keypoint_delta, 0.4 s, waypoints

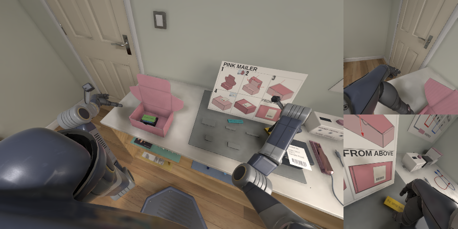R 564 529 336, -2 99 12, 99 0 17, 29, tips 15 16 124, 15 77 126, 7 43 74, -10 40 66, -22 39 59. L -308 415 442, 47 62 63, 80 0 -60, 96, tips 15 12 123, 21 -106 124, 4 -106 125, -13 -107 122, -28 -104 102. Base. Head 22 50. Camera 588, 0 77 64, 100 0 0

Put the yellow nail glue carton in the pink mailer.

R501532503494500501502500503t500500500m500500500r500500500l500500499 L500500500 B501501500
